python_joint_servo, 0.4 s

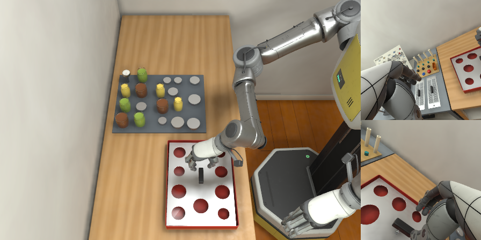R joints 72 5 -73 83 32 -91 91, 638 186 160, 0 0 -100, 100 -4 0, 39, tips 14 23 134, 25 78 135, 7 78 135, -11 43 71. L joints 66 131 -65 133 -91 52 -133, 384 449 362, 0 0 -100, -95 -30 0, 104, tips 9 10 133, 25 -112 135, 6 -113 135, -11 -113 131. Torso joints 791. Base. Camera 738 714 1268, -2 -55 -83, -100 4 0
right.servo_j([1.252, 0.079, -1.281, 1.443, 0.556, -1.589, 1.592])
right.gripper.move(0.039)
right.move_thumb(0.014, 0.023, 0.134)
right.move_index(0.025, 0.078, 0.135)
right.move_middle(0.007, 0.078, 0.135)
right.move_ring(-0.011, 0.043, 0.071)
left.servo_j([1.158, 2.293, -1.133, 2.321, -1.591, 0.905, -2.318])
left.gripper.move(0.104)
left.move_thumb(0.009, 0.010, 0.133)
left.move_index(0.025, -0.112, 0.135)
left.move_middle(0.006, -0.113, 0.135)
left.move_ring(-0.011, -0.113, 0.131)
torso.move(0.791)
base.move(0.000, 0.000, 0.000)

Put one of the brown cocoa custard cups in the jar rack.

right.servo_j([1.252, 0.079, -1.281, 1.437, 0.558, -1.585, 1.588])
left.servo_j([1.157, 2.285, -1.129, 2.319, -1.594, 0.910, -2.312])
base.move(0.006, -0.003, 0.020)
